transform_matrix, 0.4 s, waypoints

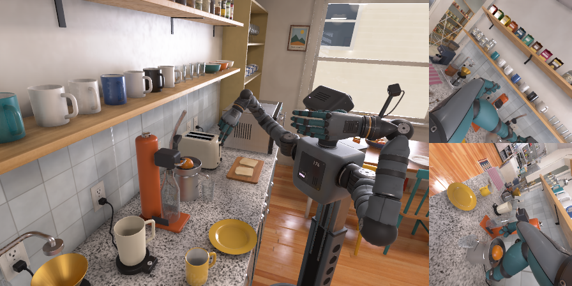R 315 -361 328, 27 -28 -92, 74 68 1, 86, tips 15 -4 125, 24 97 125, 6 97 125, -10 40 66, -22 39 59. L 307 109 568, 15 -99 -7, -99 -14 -7, 96, tips 15 12 123, 21 -106 124, 4 -106 125, -13 -107 122, -28 -104 102. Camera 872 615 759, -42 -82 -39, -90 44 4
right matrix: -0.623 0.736 0.265 0.315 0.681 0.677 -0.277 -0.361 -0.383 0.008 -0.924 0.328; gripper: 0.086; thumb: 0.015 -0.004 0.125; index: 0.024 0.097 0.125; middle: 0.006 0.097 0.125; ring: -0.010 0.040 0.066; little: -0.022 0.039 0.059
left matrix: -0.055 -0.987 0.148 0.307 -0.076 -0.144 -0.987 0.109 0.996 -0.066 -0.067 0.568; gripper: 0.096; thumb: 0.015 0.012 0.123; index: 0.021 -0.106 0.124; middle: 0.004 -0.106 0.125; ring: -0.013 -0.107 0.122; little: -0.028 -0.104 0.102

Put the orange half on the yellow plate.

right matrix: -0.643 0.710 0.287 0.454 0.649 0.704 -0.288 -0.395 -0.406 0.001 -0.914 0.265; index: 0.024 0.097 0.126; middle: 0.006 0.098 0.125; little: -0.021 0.039 0.059
left matrix: -0.057 -0.987 0.148 0.308 -0.075 -0.144 -0.987 0.109 0.996 -0.067 -0.066 0.568
